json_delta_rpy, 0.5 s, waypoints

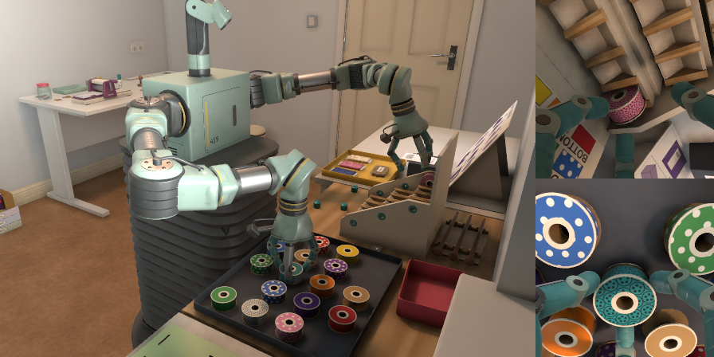R 461 -208 33, 0 0 -100, -37 93 0, 50, tips 0 -33 146, 28 16 147, -29 17 146. L 610 221 186, 37 13 -92, -92 -8 -38, 52, tips 0 53 147, 21 -12 147, -21 -12 146. Base. Camera 862 -910 594, -51 77 -39, 83 55 1

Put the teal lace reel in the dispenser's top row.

{"right": {"position": {"x": 3.5, "y": 59.8, "z": 69.8}, "rotation": {"roll": 14.2, "pitch": 1.1, "yaw": -1.2}, "grip": 0.24, "thumb": {"thumb_x": 0.0, "thumb_y": 10.3, "thumb_z": -2.8}, "index": {"index_x": -14.1, "index_y": -8.2, "index_z": -5.1}, "middle": {"middle_x": 13.0, "middle_y": -7.5, "middle_z": -4.6}}, "left": {"position": {"x": -91.1, "y": -103.0, "z": 12.8}, "rotation": {"roll": -25.7, "pitch": -2.2, "yaw": -1.9}, "thumb": {"thumb_x": 0.0, "thumb_y": -0.1, "thumb_z": 0.0}, "index": {"index_x": 0.1, "index_y": -0.2, "index_z": 0.0}, "middle": {"middle_x": -0.2, "middle_y": 0.0, "middle_z": 0.0}}, "base": {"forward": 0.0, "left": 0.1, "turn_left": 0.0}}
